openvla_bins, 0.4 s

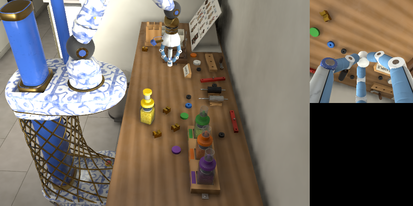R 73 -207 1430, -1 77 64, 9 -63 77, 18, tips 0 -13 146, 17 11 146, -16 9 146. Base. Camera 943, 1 -77 -63

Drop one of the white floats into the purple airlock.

145 172 65 129 129 129 7 128 128 128 127 128 127 128 129 128 128 128 128
